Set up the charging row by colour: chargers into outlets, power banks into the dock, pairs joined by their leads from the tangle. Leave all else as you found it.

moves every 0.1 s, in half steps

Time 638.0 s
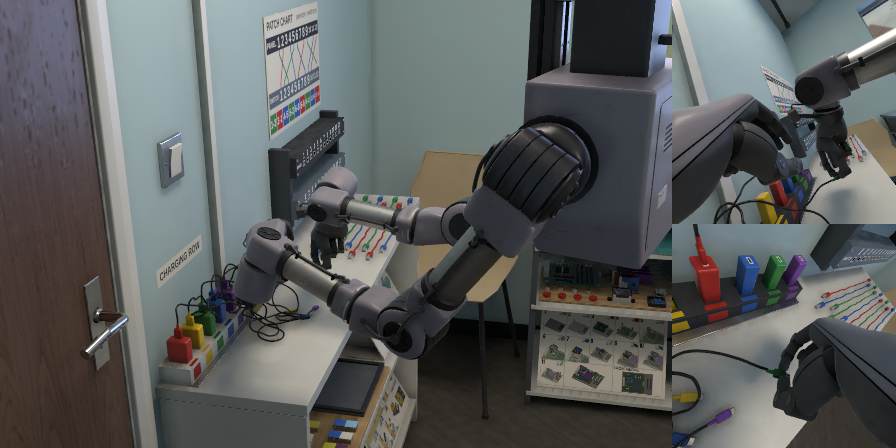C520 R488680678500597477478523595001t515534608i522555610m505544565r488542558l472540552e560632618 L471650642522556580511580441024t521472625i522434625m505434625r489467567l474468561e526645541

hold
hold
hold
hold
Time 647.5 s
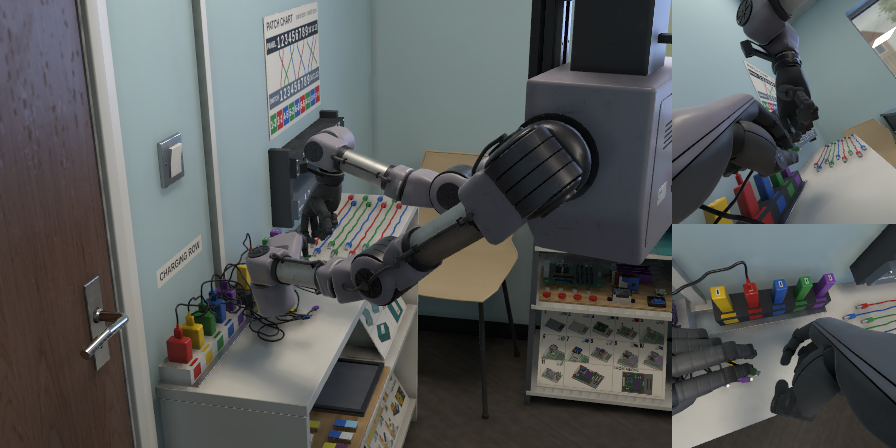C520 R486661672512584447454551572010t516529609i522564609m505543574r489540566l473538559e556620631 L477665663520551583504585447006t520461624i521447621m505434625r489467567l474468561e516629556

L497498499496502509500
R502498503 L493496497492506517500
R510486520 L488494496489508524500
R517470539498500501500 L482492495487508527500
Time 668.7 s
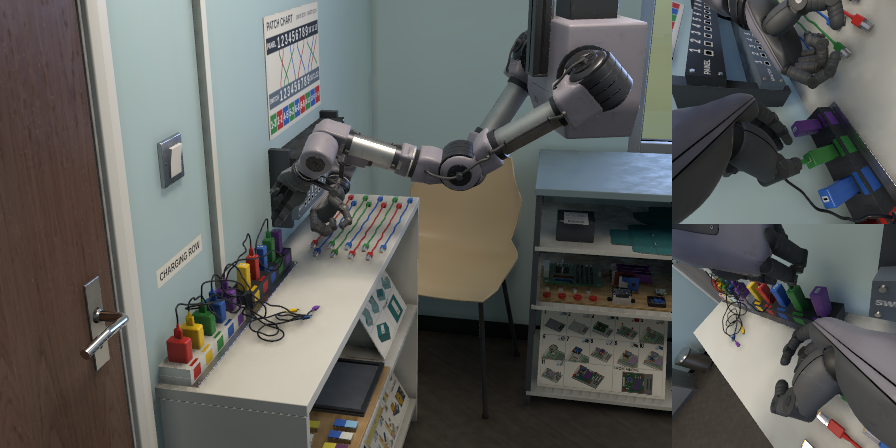C520 R496672718540550423409535476010t516529609i522564609m505543574r489540566l473538559e581646762 L461659709439578490498485401022t520471624i522435625m505434625r489468567l474468561e566624691

L511486491498498501500
L521472480
L525470472497496499500
L519474467494496499500
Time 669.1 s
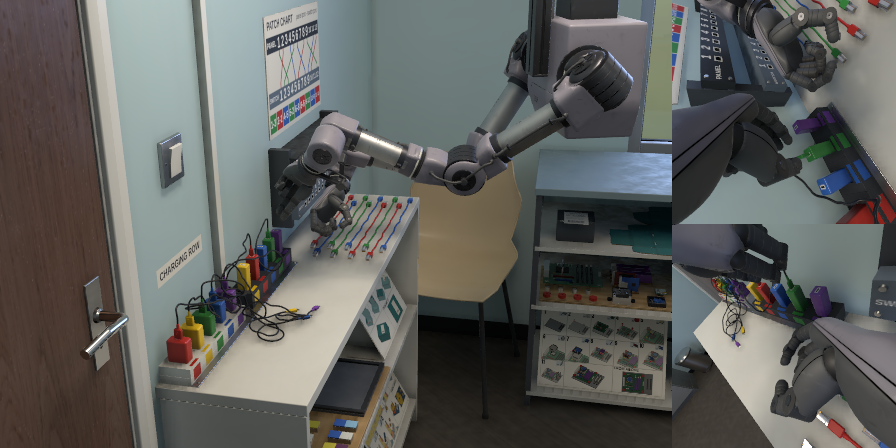C520 R496672718540550423409535476010t516529609i522564609m505543574r489540566l473538559e581646762 L465654705439578487500484401022t520471624i522435625m505434625r489468567l474468561e568627692

L511486479
R500500500
hold
L500500500
hold
B500502499
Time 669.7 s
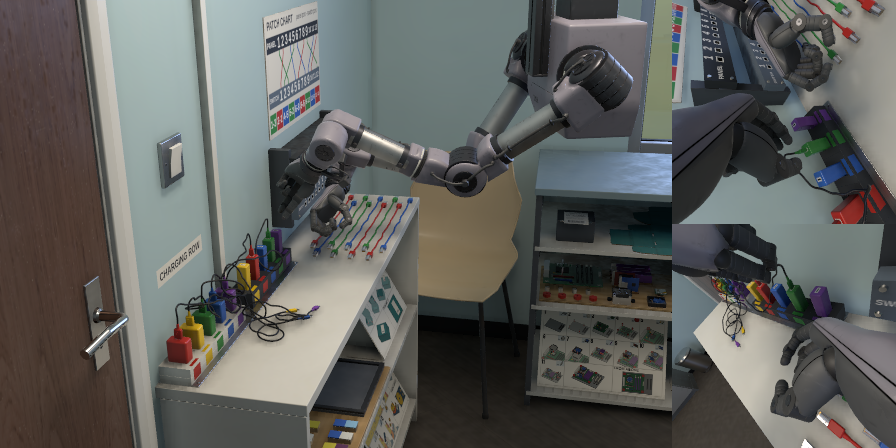C520 R496672718540550423409535476010t516529609i522564609m505543574r489540566l473538559e581646762 L466653703439578486500482402022t520471624i522435625m505434625r489468567l474468561e569628691

B499506496
B499511492
B498517489
B498522486
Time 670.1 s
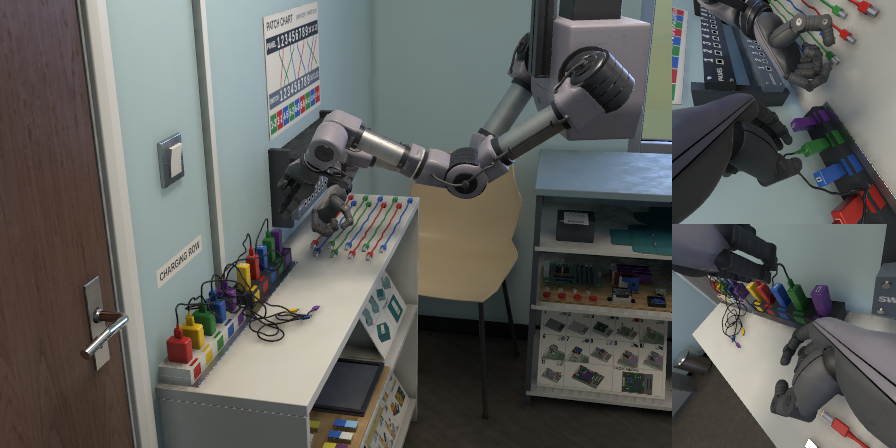C520 R497672717538550422409535478010t516529609i522564609m505543574r489540566l473538559e582646759 L466653702439578488498482402022t520471624i522435625m505434625r489468567l474468561e569628689

B497527483
B497532480
B496536477
B496540474
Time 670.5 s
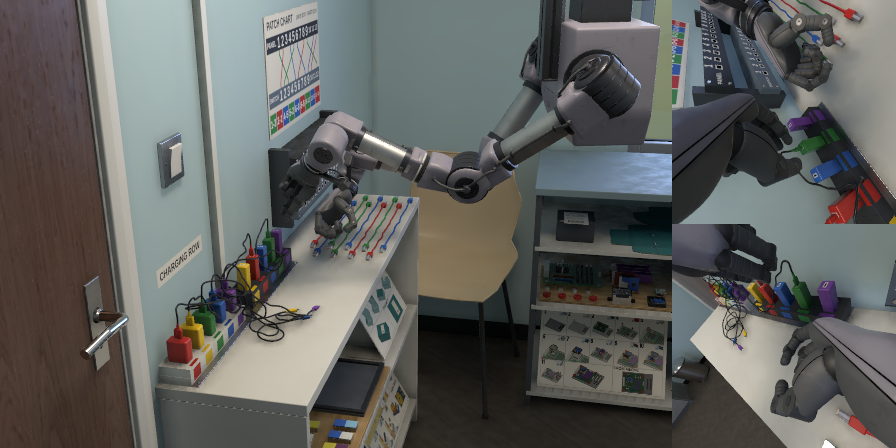C520 R499672712533550420408535484010t516529609i522564609m505543574r489540566l473538559e586646749 L467653699438578491492482402022t520471624i522435625m505434625r489468567l474468561e569628680

B496544472
B496549469
B496553466
L500500496 B495556464
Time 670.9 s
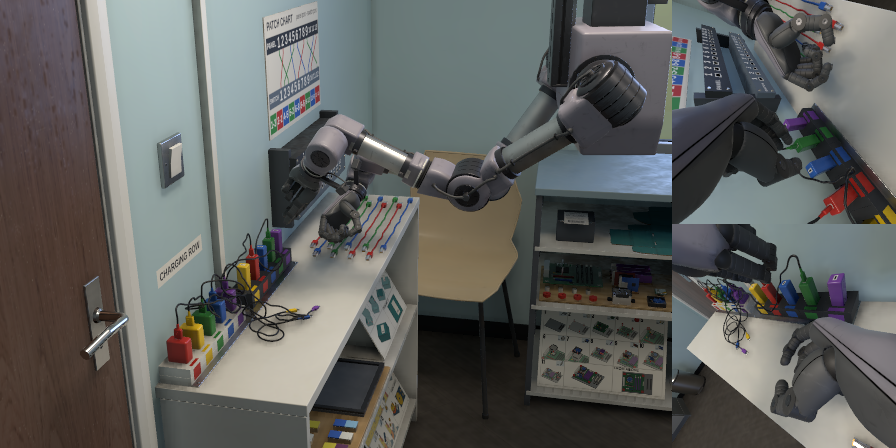C520 R501672704525550417407535493010t516529609i522564609m505543574r489540566l473538559e591646734 L468653694438578497483482403022t520471624i522435625m505434625r489468567l474468561e568628666

B495560462
B495563460
B495565458
B495568456
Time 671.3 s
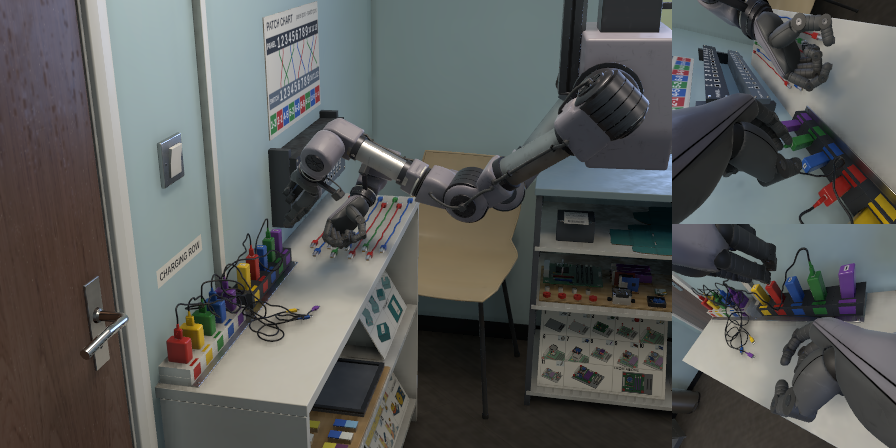C520 R502672696517550415406535502010t516529609i522564609m505543574r489540566l473538559e596646714 L469653689438578503473482405022t520471624i522435625m505434625r489468567l474468561e565628649

B495570455
B495573454
B494575452
B494575452
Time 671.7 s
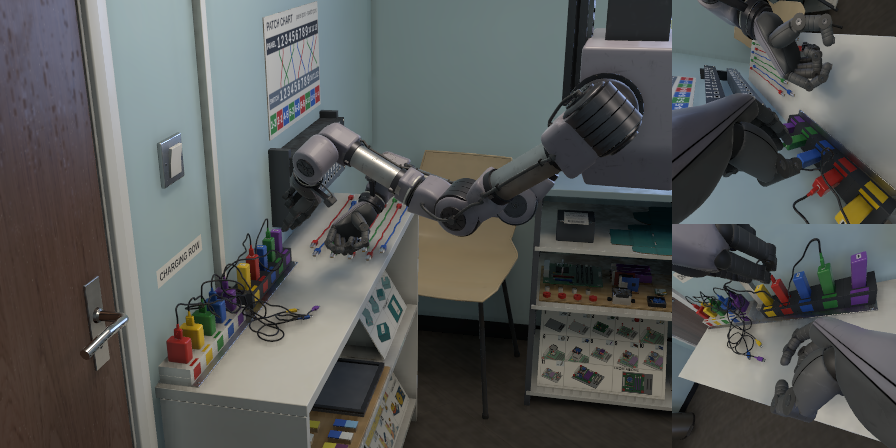C520 R503672682504550414408535517010t516529609i522564609m505543574r489540566l473538559e598646689 L469653681439578513459482411022t520471624i522435625m505434625r489468567l474468561e559628629

B495576452
B495578450
B495577450
B494577451
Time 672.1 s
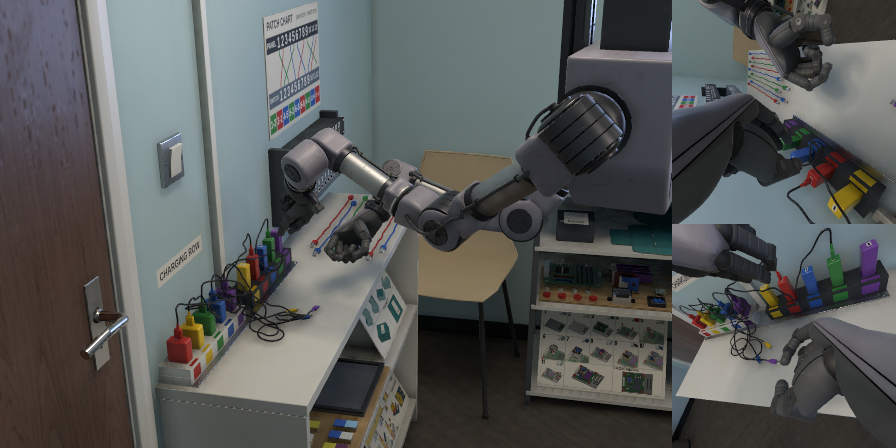C520 R501672670491550414411535530010t516529609i522564609m505543574r489540566l473538559e597646664 L468653674441578522446482418022t520471624i522435625m505434625r489468567l474468561e549628610

B494578450
B494577451
B495574453
B495574453
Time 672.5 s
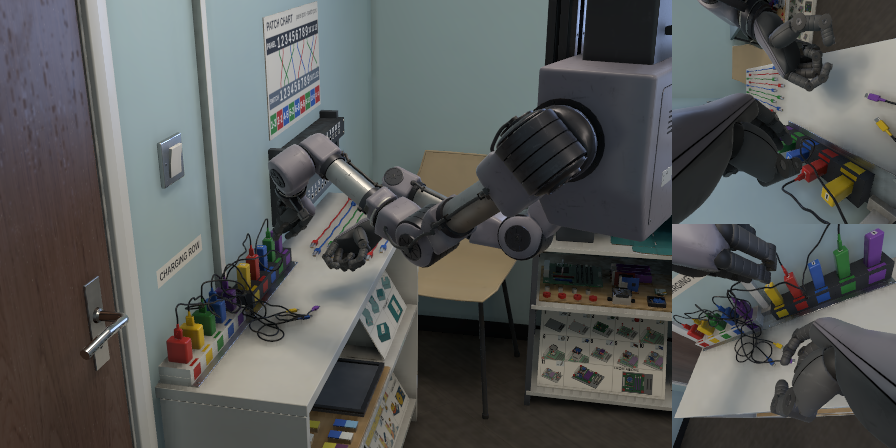C520 R499672658479550416416535542010t516529609i522564609m505543574r489540566l473538559e592646638 L466653667445578530435482426022t520471624i522435625m505434625r489468567l474468561e537628592

B495572454
B495571454
B495568456
B495566458
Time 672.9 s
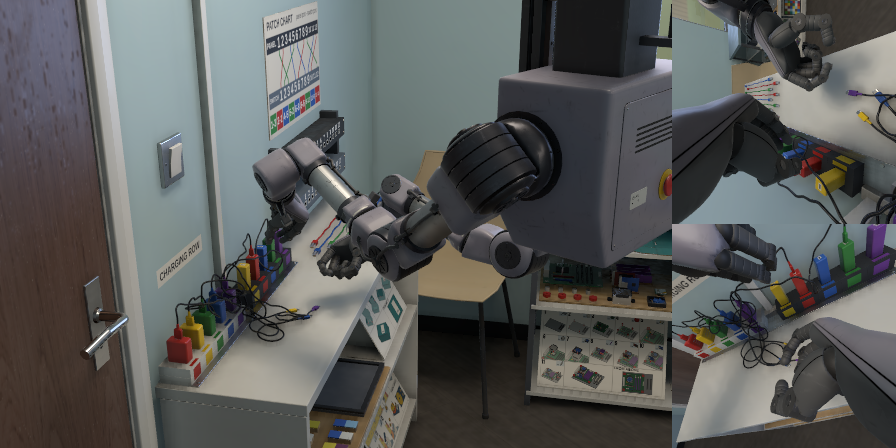C520 R495672649469550419422535552010t516529609i522564609m505543574r489540566l473538559e584646615 L463653661449578536427482434022t520471624i522435625m505434625r489468567l474468561e523628577

B495563460
B495561461
B495556464
B495553465
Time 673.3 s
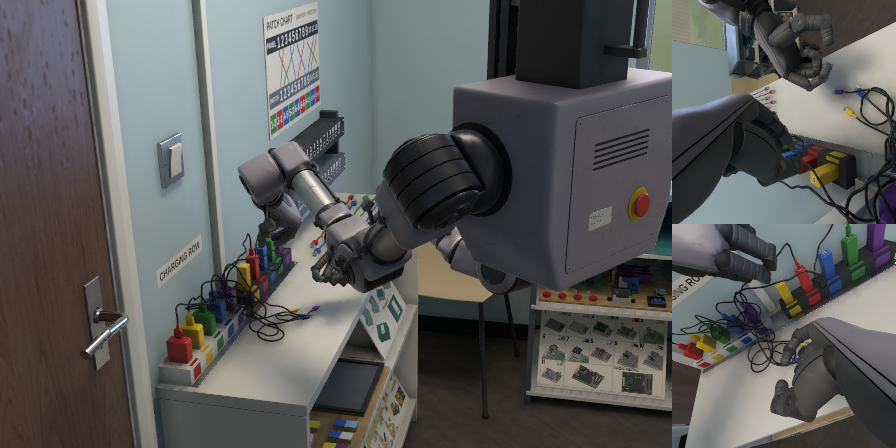C520 R490672640459550424429535561010t516529609i522564609m505543574r489540566l473538559e575646597 L460653656454578542419482444022t520471624i522435625m505434625r489468567l474468561e510628566

B496550468
B496545471
B496541474
B496536477
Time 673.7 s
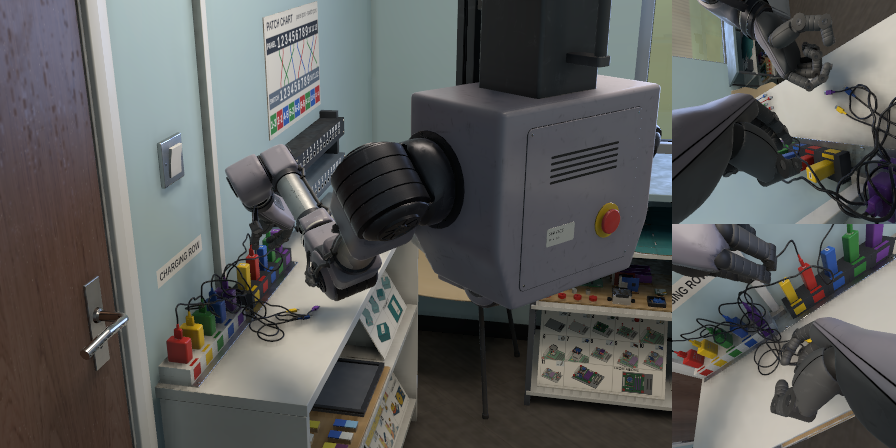C520 R486672634453550428434535567010t516529609i522564609m505543574r489540566l473538559e566646583 L457653653458578546414482451022t520471624i522435625m505434625r489468567l474468561e499628558

B497532479
B497528482
B498523485
B498518489
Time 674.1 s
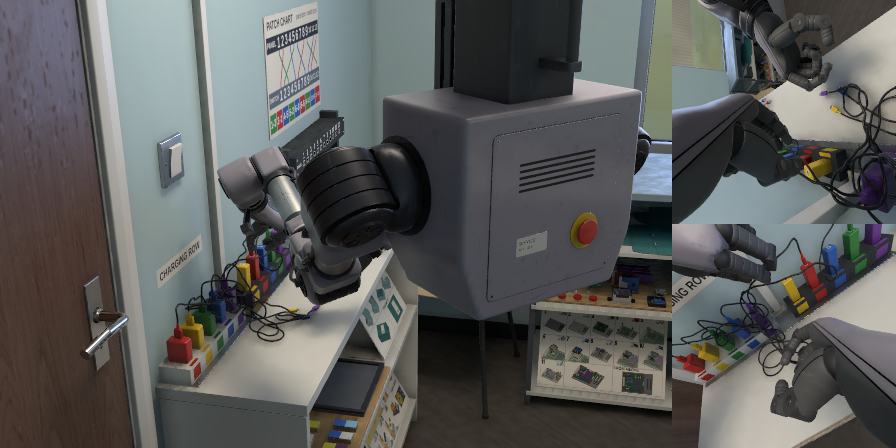C520 R483672631449550430438535570010t516529609i522564609m505543574r489540566l473538559e561646575 L455653651460578548412482456022t520471624i522435625m505434625r489468567l474468561e492628554

B499513492
B499509494
hold
hold
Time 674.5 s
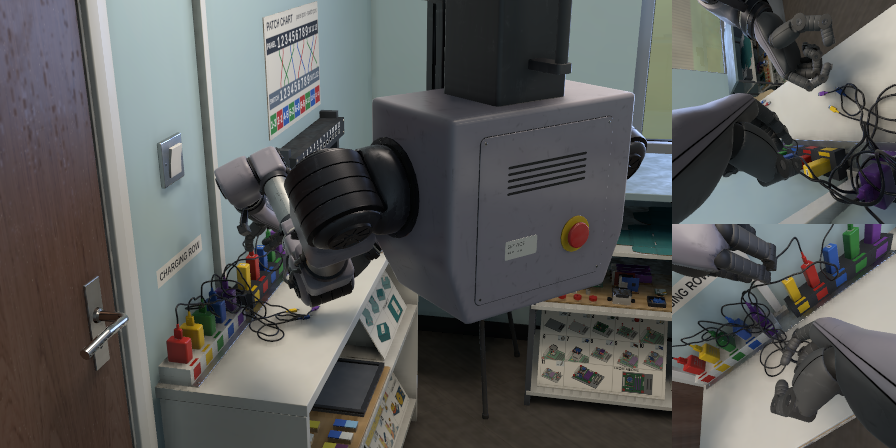C520 R482672630448550431439535571010t516529609i522564609m505543574r489540566l473538559e559646573 L455653650461578549412482457022t520471624i522435625m505434625r489468567l474468561e490628552

hold
hold
hold
B499500501
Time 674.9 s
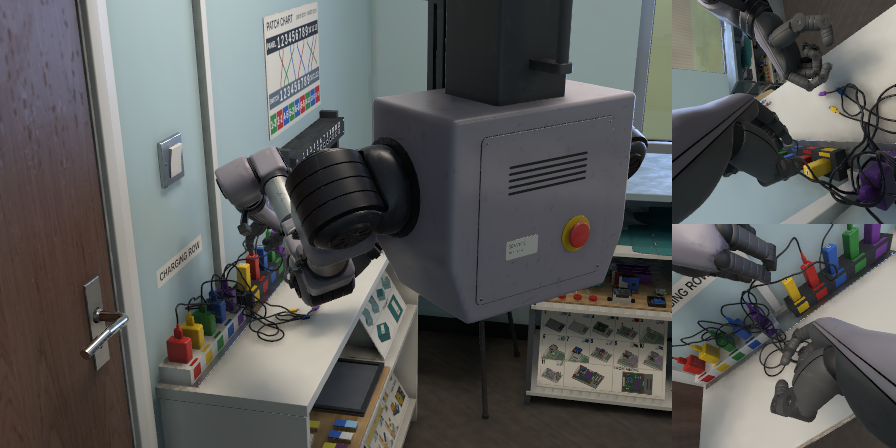C520 R482672630449550431439535571010t516529609i522564609m505543574r489540566l473538559e559646573 L455653650461578549412482457022t520471624i522435625m505434625r489468567l474468561e490628553

B493498509
B483496521
B479496527
B484497520
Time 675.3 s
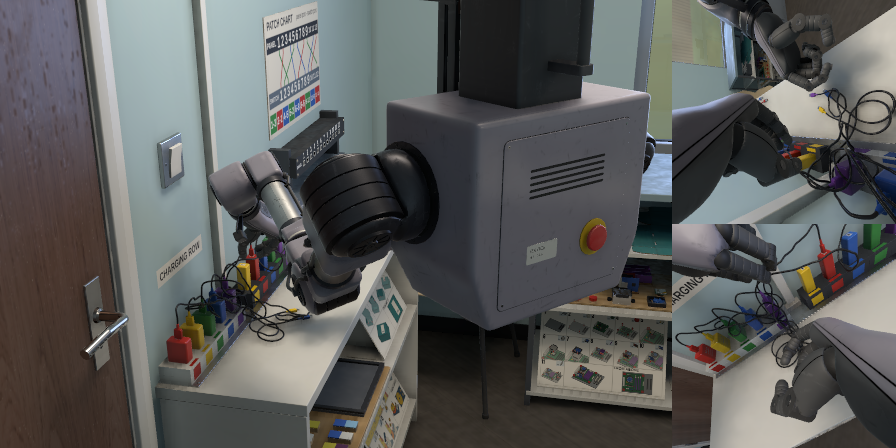C520 R480672623452550428435535568010t516529609i522564609m505543574r489540566l473538559e559646569 L452653641459578547414482453022t520471624i522435625m505434625r489468567l474468561e491628546

hold
hold
hold
hold
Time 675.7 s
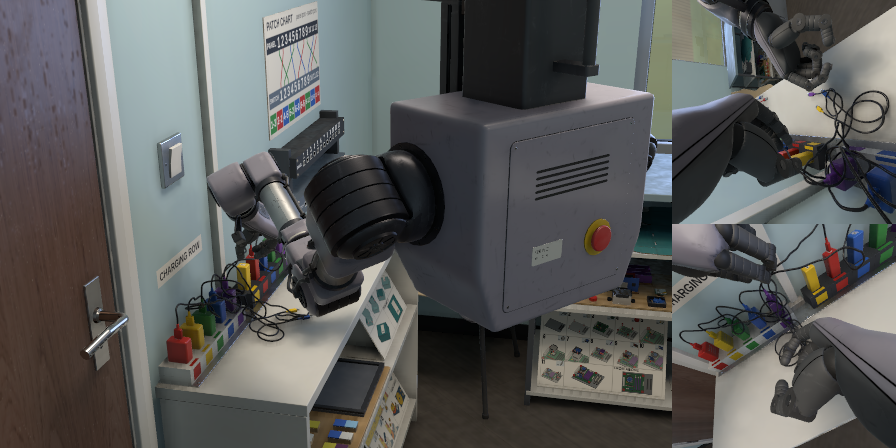C520 R479672621453551428435535567010t516529609i522564609m505543574r489540566l473538559e559646568 L451652639458578546414483451022t520471624i522435625m505434625r489468567l474468561e492628543

hold
hold
hold
hold
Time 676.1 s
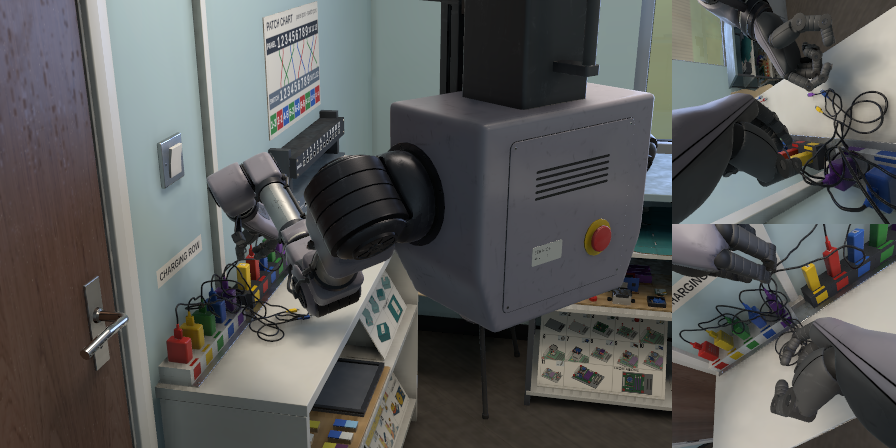C520 R479672620453550428435535567010t516529609i522564609m505543574r489540566l473538559e559646568 L451653639458578546414482451022t520471624i522435625m505434625r489468567l474468561e492628543

R501500502502500499500
R500504512510498496500 L506504501503500493500
R499508524519498493500 L508506502507498489500
R500510533526496488500 L511510503510498482500
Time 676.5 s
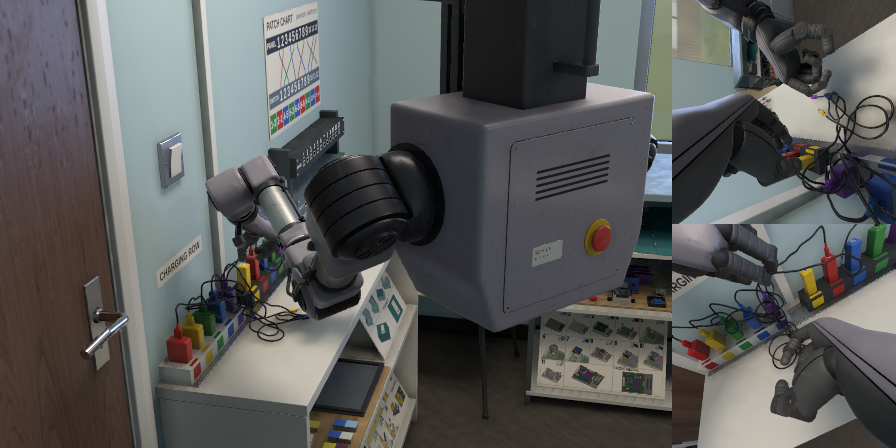C520 R480674624456558432435531569010t516529609i522564609m505543574r489540566l473538559e558645569 L452653639462579548414489450022t520471624i522435625m505434625r489468567l474468561e492629543

R501510539530494488500 L515510502511498479500
R502510544534492486500 L515510502512498478500
R504510545534492486500 L517508504514498477500
R503508543534494486500 L517510501513498475500
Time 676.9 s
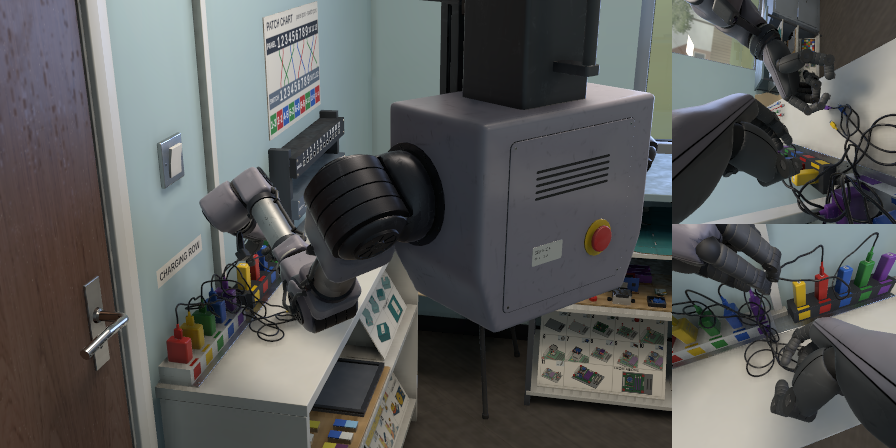C520 R481676634466577446433521572010t516529609i522564609m505543574r489540566l473538559e555641572 L456656640474579555414508449022t520471624i522435625m505434625r489468567l474468561e490633539

R503510543533494484500 L520508502513498475500
R503510543533494484500 L520508502513500475500
R506510543533492484500 L517508501513500475500
R506508543534492483500 L517508501515498474500
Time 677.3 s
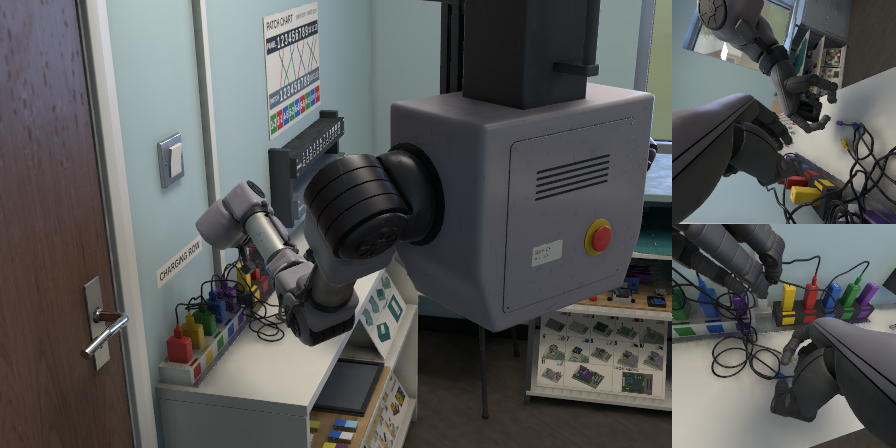C520 R482679644478591465431511572010t516529609i522564609m505543574r489540566l473538559e551638574 L461657641488577562418528450022t520471624i522435625m505434625r489468567l474468561e489636535

R506510543534492483500 L519508500515498474500
R504510540534492486500 L517508501513498475500
R502510541534492486500 L517508501513498475500
R503514538533492484500 L514506500512498478500
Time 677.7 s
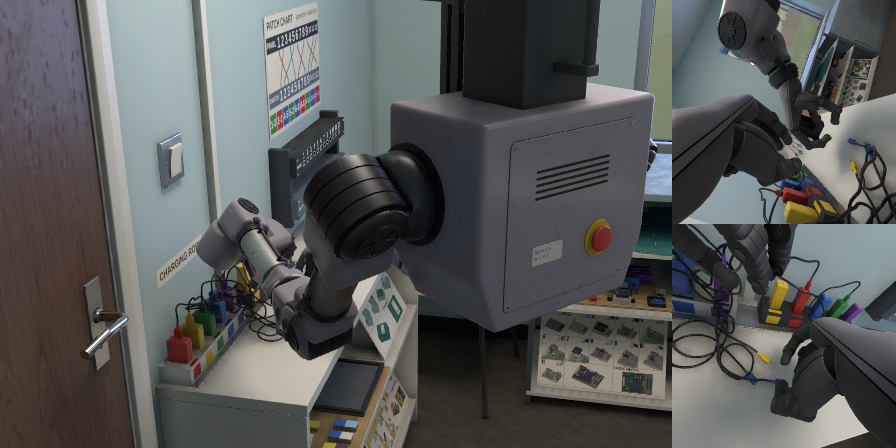C520 R483681654490599487428502569010t516529609i522564609m505543574r489540566l473538559e549636575 L465658641500572569426547452022t520471624i522435625m505434625r489468567l474468561e488640531

R502518534530492484500 L511506498511498479500
R500532523521494489500 L508504497507498481500
R501542513513496494500 L506502499507498484500
R501532506
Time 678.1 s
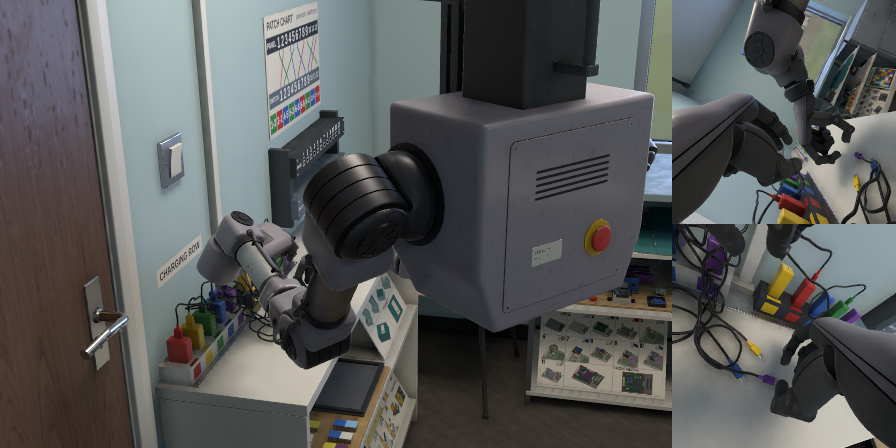C520 R484688659498600500425498566010t516529609i522564609m505543574r489540566l473538559e547634576 L467659641508568573433558454022t520471624i522435625m505434625r489468567l474468561e487642528

L503502501
R498500501
R500500500
R502504499500498500500
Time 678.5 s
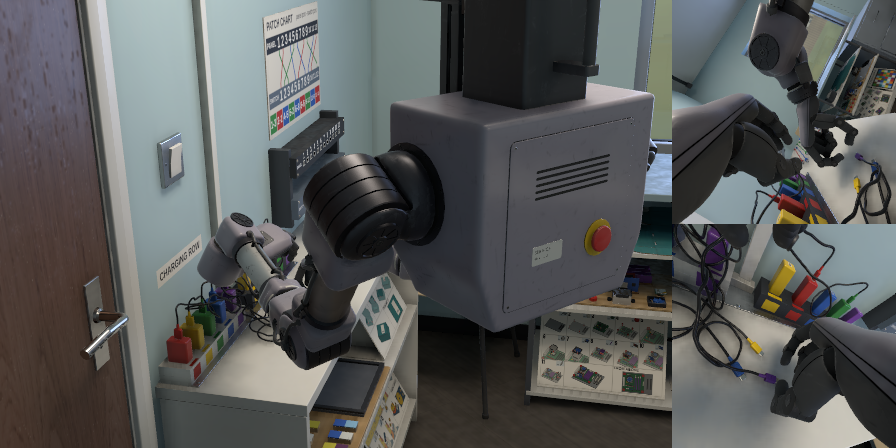C520 R484689659497600501425497566010t516529609i522564609m505543574r489540566l473538559e547634576 L467659641508567573433558454022t520471624i522435625m505434625r489468567l474468561e487642528

R500514500502496499500
R498526501502494499500
R498528501
R500522500
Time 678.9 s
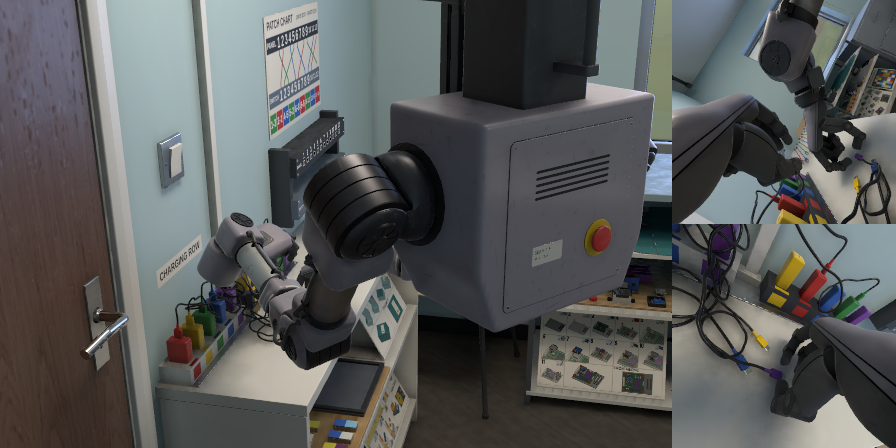C520 R484694659498600501423497563010t516529609i522564609m505543574r489540566l473538559e548633577 L467659641508567573433558454022t520471624i522435625m505434625r489468567l474468561e487642528

R500514500
R500510500
hold
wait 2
Rt500502500i500497500
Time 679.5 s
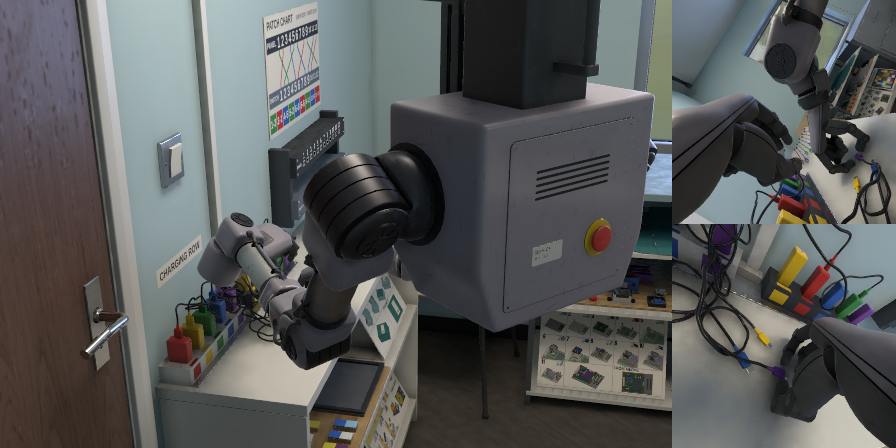C520 R484695659498600502423497564009t516529608i522564609m505543574r489540566l473538559e548633578 L467659641508567573433558454022t520471624i522435625m505434625r489468567l474468561e487642528

Rt500503500i500495500
Rt500503500
Rt500503500i500495500
Ri500495500
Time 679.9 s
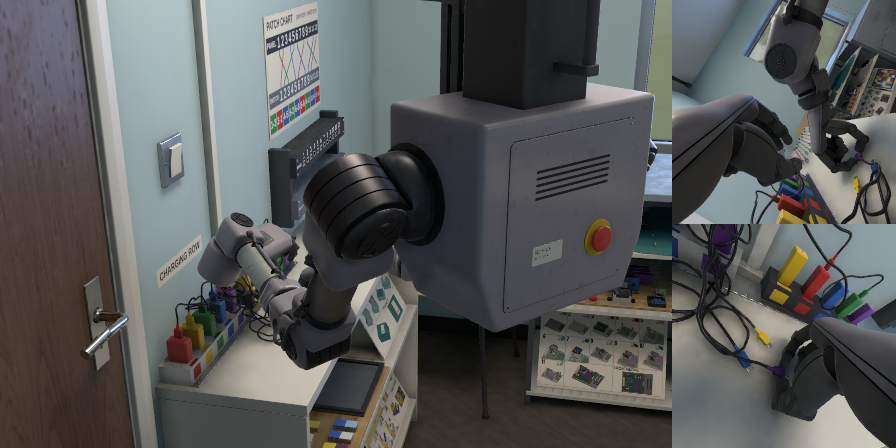C520 R484695659498600501423497564004t516532608i522559609m505543574r489540566l473538559e548633578 L467659641508567573433558454022t520471624i522435625m505434625r489468567l474468561e487642528

Rt500503500i500495500
Rt500500501i500500501
Rt500501500i500499499
Rt500502499i500497498m500500497r500500497l500500498
hold
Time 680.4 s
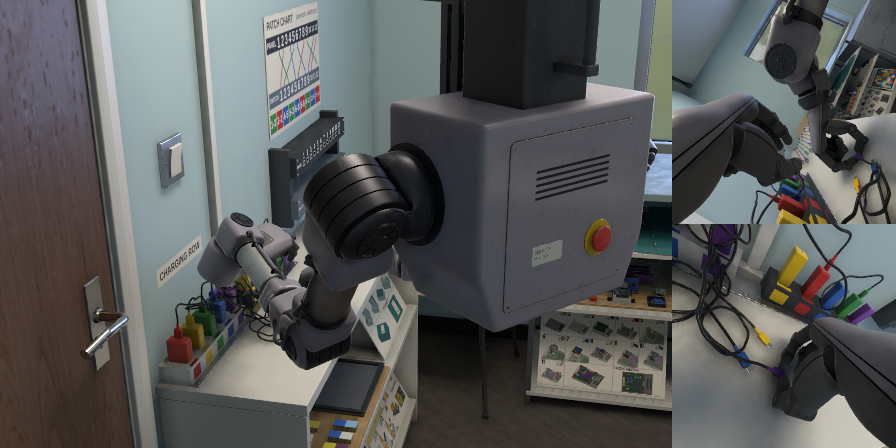C520 R484695659498600501423497564001t516534608i522556609m505543573r489540565l473538559e548633578 L467659641508567573433558454022t520471624i522435625m505434625r489468567l474468561e487642528

Rt500503499i499495498m500500497r500500497l500500497
Rm500500497r500500497
Rt501504499m500500497l500500498
Rm500500497r500500497l500500498
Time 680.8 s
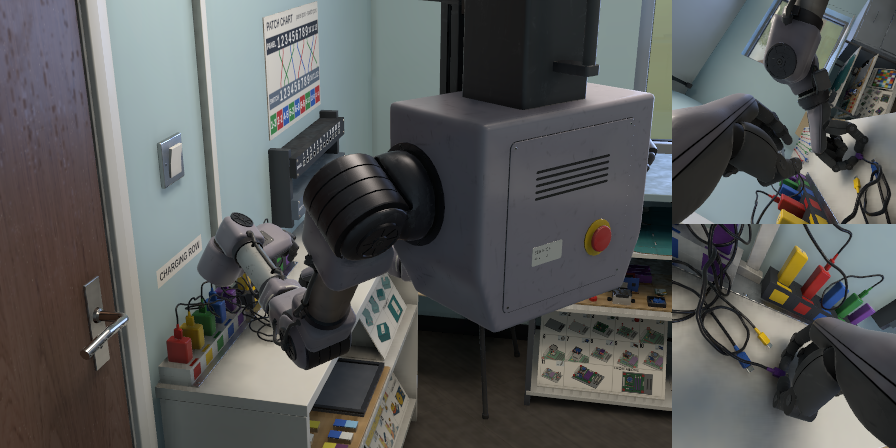C520 R484695659498600501423497564000t515534608i522555609m505543570r489540561l473538556e548633578 L467659641508567573433558454022t520471624i522435625m505434625r489468567l474468561e487642528

Rm500500497r500501497l500500498
R499496498
R499486498m500501498l500501498
R500472500499502503500
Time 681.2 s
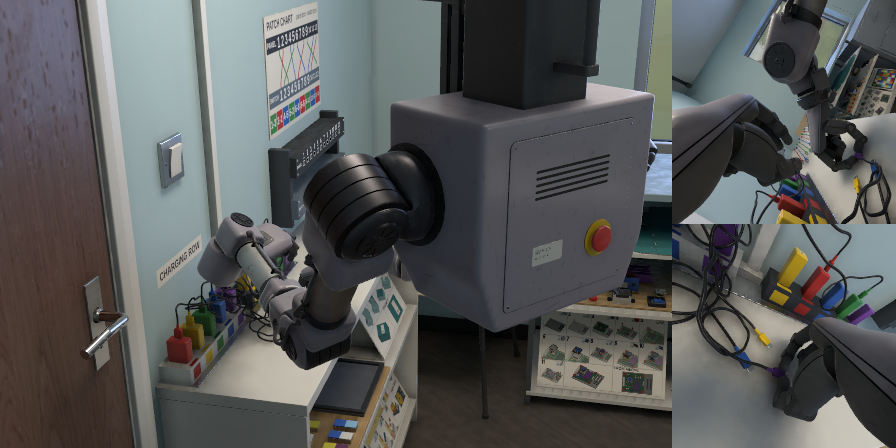C520 R484694659498600501423497564000t516534608i522555609m505544566r488541558l473538553e548633578 L467659641508567573433558454022t520471624i522435625m505434625r489468567l474468561e487642528

R502462499498504504500
R503458498494508509500
R506460494488514515500
R510464489484520520500
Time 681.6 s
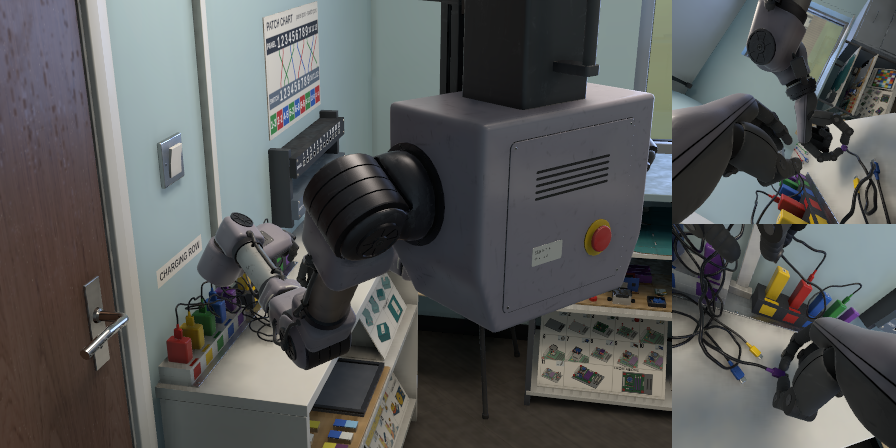C520 R484686658491600497427496568001t516534608i522555609m505544565r488541558l473539552e549636575 L467659641508567573433558454022t520471624i522435625m505434625r489468567l474468561e487642528

R510464486482522523500
R509466485480522524500
R508468486480520524500
R502470485480520524500
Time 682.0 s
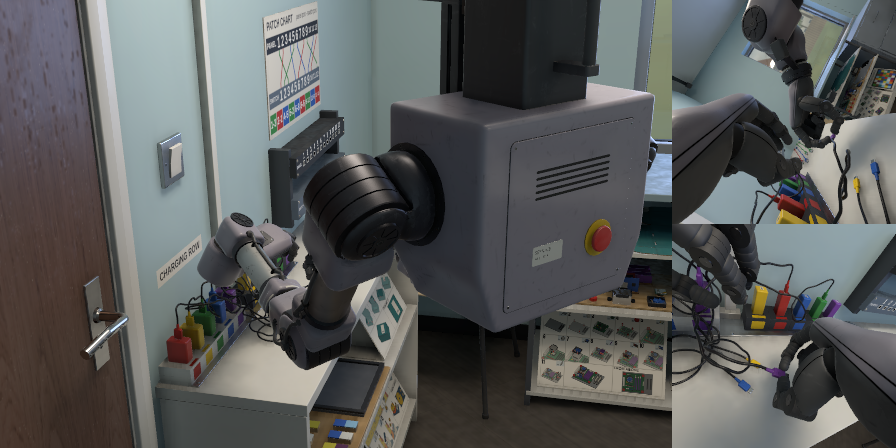C520 R485679654473595486440494580001t516534608i522555609m505544565r488541558l473539552e553641572 L467659641508567573433558454022t520471624i522435625m505434625r489468567l474468561e487642528

R496476486478520525500
R485480488478518525500
R479484492478518525500
R472488494478518525500
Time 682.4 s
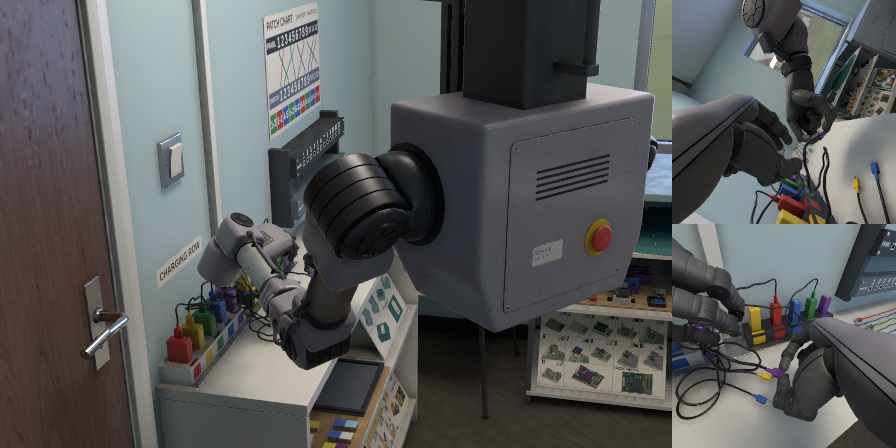C520 R482674651454586477452498588001t516534608i522555609m505544565r488541558l473539552e555643570 L467659641508567573433558454022t520471624i522435625m505434625r489468567l474468561e487642528

R469496496477518524500
R466500498477518524500
R462500500477518524500
R465500501478516521500
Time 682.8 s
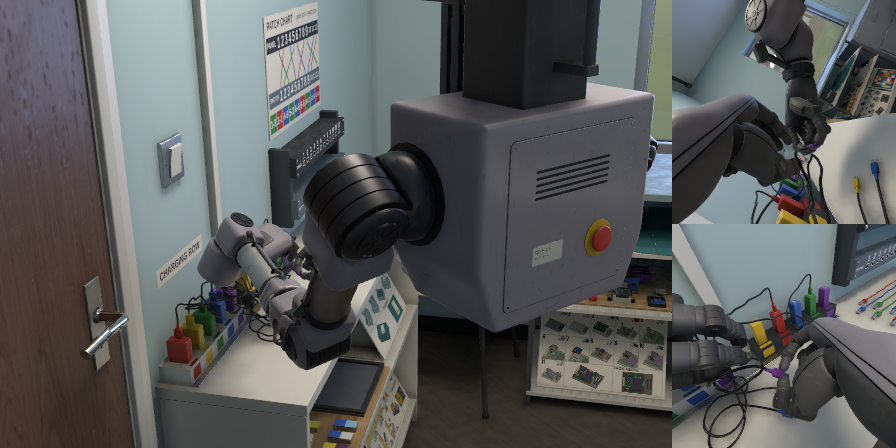C520 R475673651438574472463505593001t515534608i522555609m505544565r488541558l473539552e554642571 L467659641508567573433558454022t520471624i522435625m505434625r489468567l474468561e487642528

R471502502480514517500
R481502503487510513500
R491500501494506506500
hold
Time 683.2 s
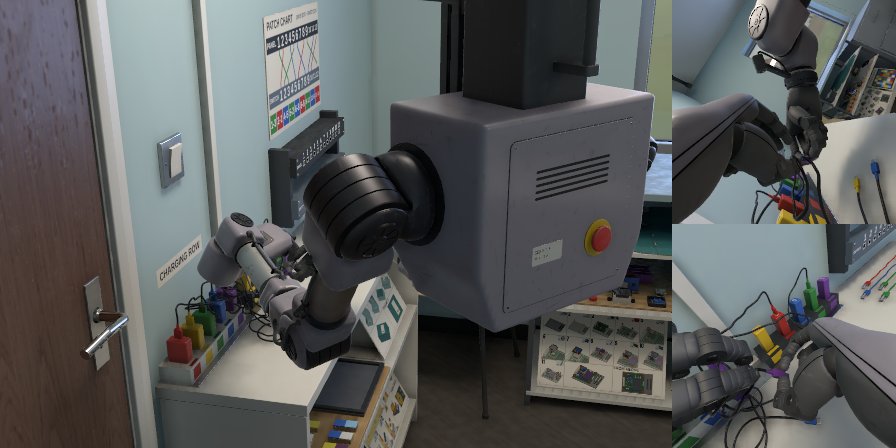C520 R469672651428562469470513595001t515534608i522555609m505544565r488541558l473539552e553641572 L467659641508567573433558454022t520471624i522435625m505434625r489468567l474468561e487642528

hold
hold
L501502502500498500500
L503516512502494499500
L508528524504490500500
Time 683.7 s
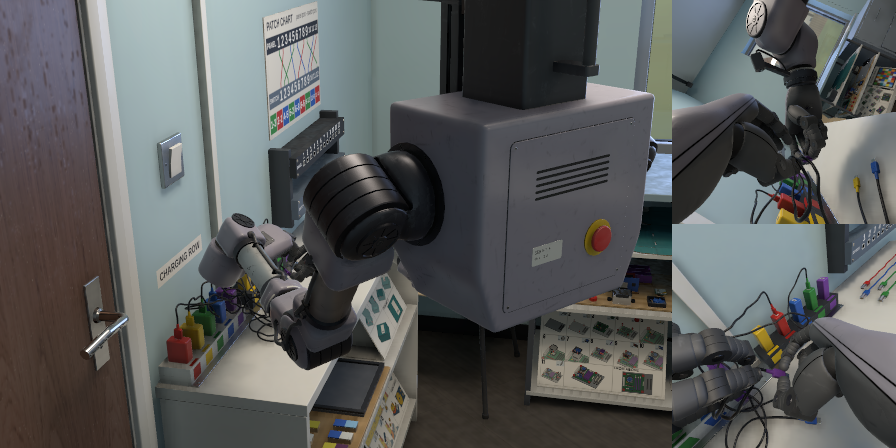C520 R469672651428562469471513595001t515534608i522555609m505544565r488541558l473539552e553641571 L467660642507567574434558453022t520471624i522435625m505434625r489468567l474468561e488642528

L507532531504492500500
L504528533
L500520526
L499512517
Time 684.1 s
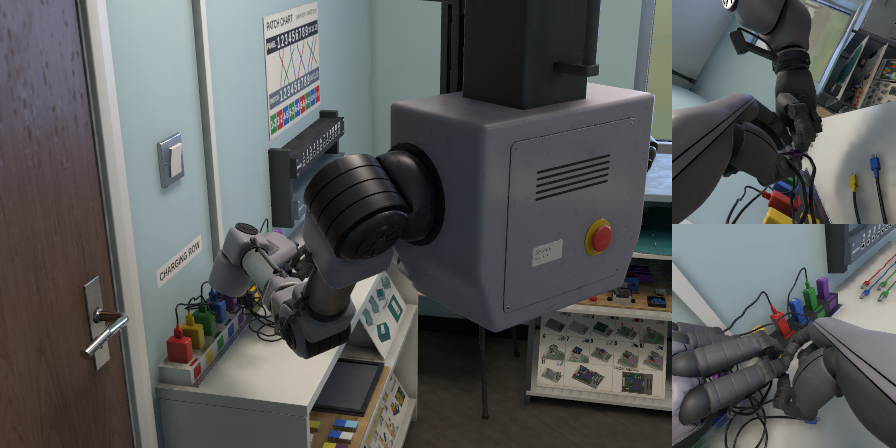C520 R470672651428562470471513595001t515534608i522555609m505544565r488541558l473539552e553641571 L468666648504566575436560452022t520471624i522435625m505434625r489468567l474468561e487639532

L500508507
hold
hold
hold
Lt501486499i499517496
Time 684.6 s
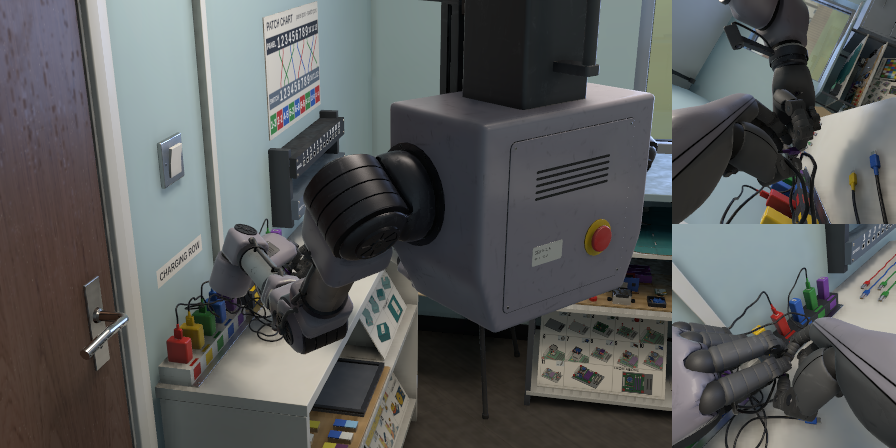C520 R469672651428562469471513595001t515534608i522555609m505544565r488541558l473539552e553641571 L468667649504566575436560452022t520471624i522435625m505434625r489468567l474468561e486638533

Li498523490
Li499520490
Lt501491499i499518489
Lt501484496i499520486
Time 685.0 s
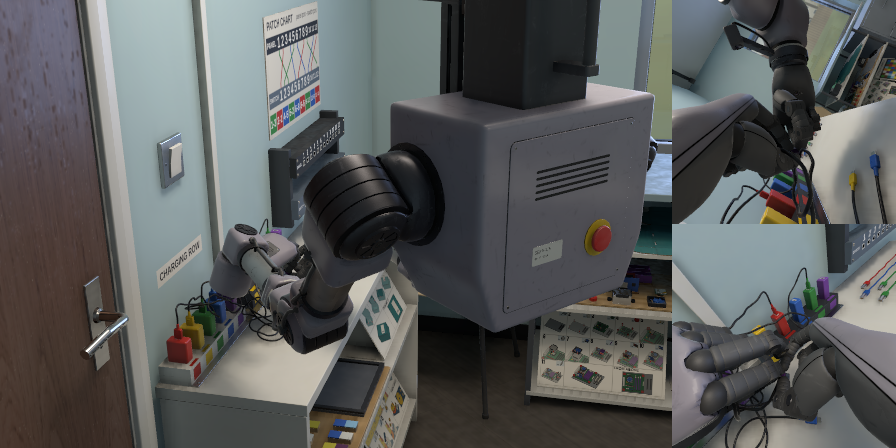C520 R469672651428562469471513595001t515534608i522555609m505544565r488541558l473539552e553641571 L468667649504566575436560452008t521465625i521450620m505434625r489468567l474468561e486638533

Lt501478493i498520486
Lt502471489i499520486
Lt503466485
Lt503462480
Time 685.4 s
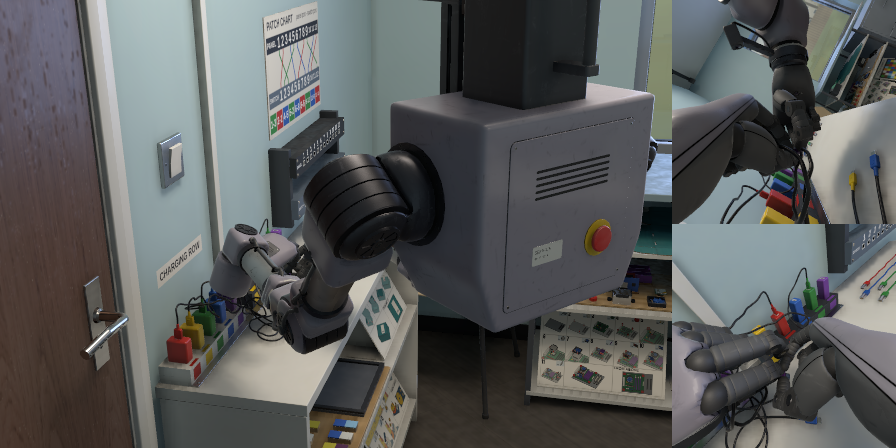C520 R469672651428562470471512595001t515534608i522555609m505544565r488541558l473539552e553641571 L468667649504566575436560451007t521464626i521450620m505434625r489468567l474468561e486638533

hold
L500500500
hold
hold
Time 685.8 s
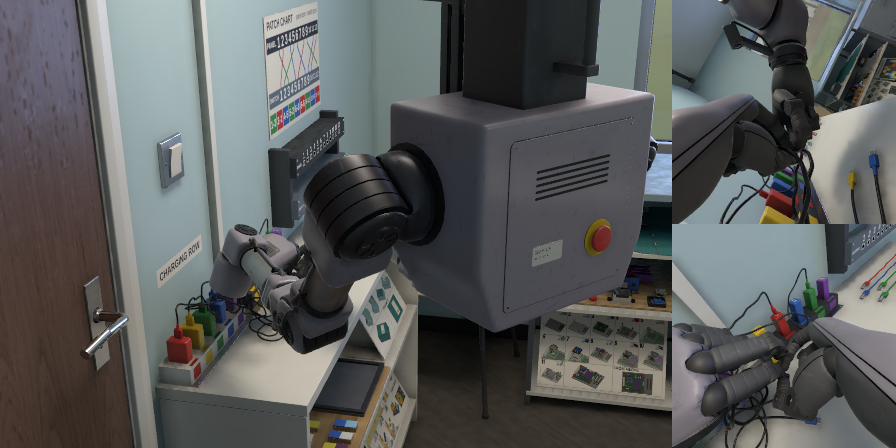C520 R470672651428562470471512595001t515534608i522555609m505544565r488541558l473539552e553641571 L468667649504566575436559451006t520462625i521448620m505434625r489468567l474468561e486638533

hold
hold
L501498502
hold
hold
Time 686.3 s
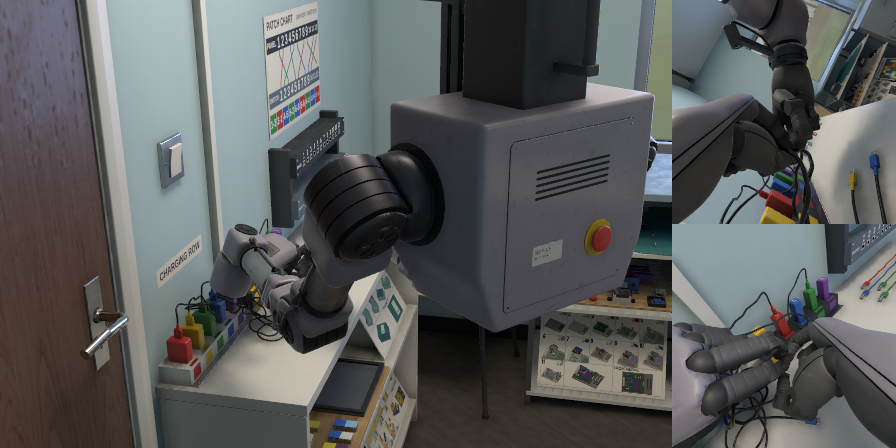C520 R470672651428562470471512595001t515534608i522555609m505544565r488541558l473539552e553641571 L468667650504566575436559451006t520462625i521448620m505434625r489468567l474468561e486638533

Lt503492497
Lt504489495
Rt500502499i500498499 Lt505483493i498520487
Rt499500500i500500499 Lt505474489i499515490
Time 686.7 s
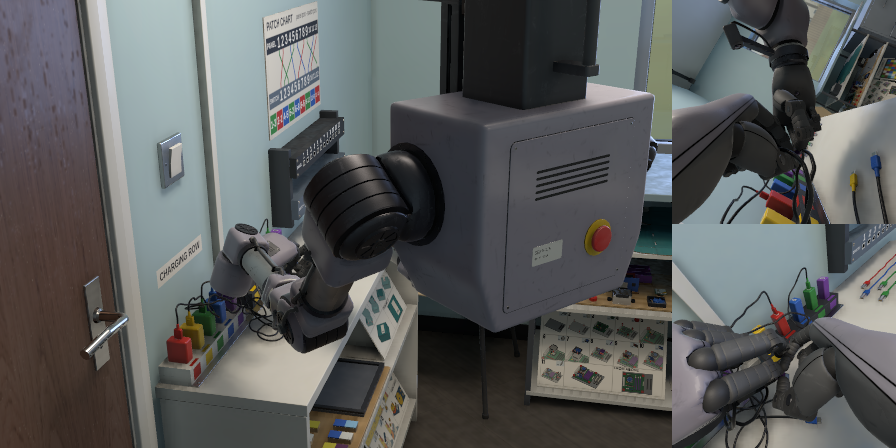C520 R469672651428562469471513595001t515533608i522555609m505544565r488541558l473539552e553641571 L468667650504566575436560452009t521467626i521453618m505434625r489468567l474468561e486638533

Rt500499500i500501500 Lt505466485
Ri500501500 Lt505460480i499514491
Rt500499500i500502500
Rt500498500
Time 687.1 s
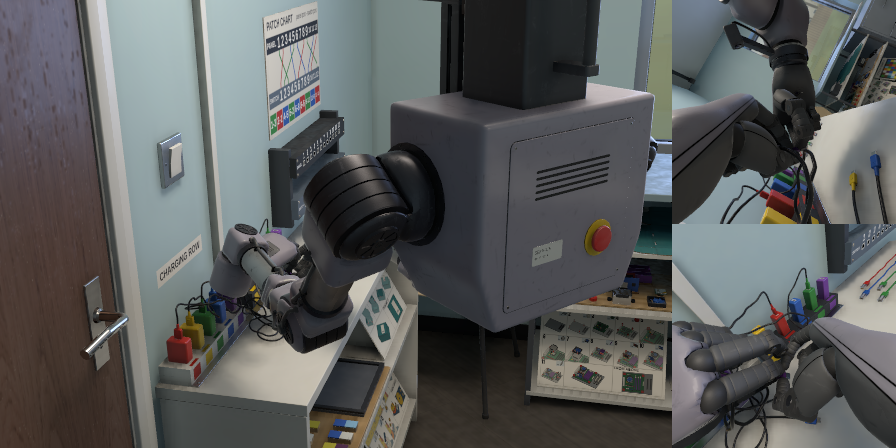C520 R470672651428562469471513595004t515532608i522557609m505544565r488541558l473539552e553641571 L468667650504566575436560452006t522462624i521448620m505434625r489468567l474468561e486638533

Rt500495500i500505500 Lt499493498
Rt500495500i500507500m500499504r500499504l500499503 Lt497490497
R500500500t500498500m500500506r500499506l500499505 Lt497485496i499517490
Rt500501500m500500506r500499506l500499505 Lt498475492i499513492
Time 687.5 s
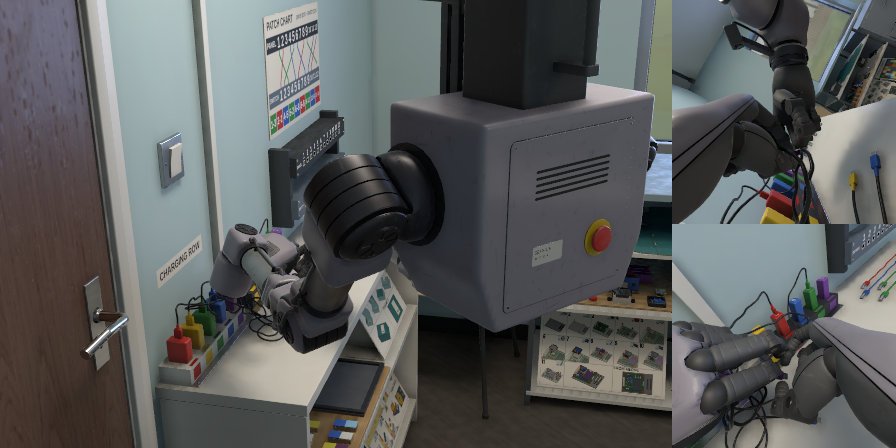C520 R470672651428562469471513595011t515528608i522563609m505544570r489540563l473538556e553641571 L468667650504566575436560452008t519467626i521452618m505434625r489468567l474468561e486638533

Rm500500505r500500504l500500504 Lt502468487
Lt505462482
R503500501
R507502503r500500501
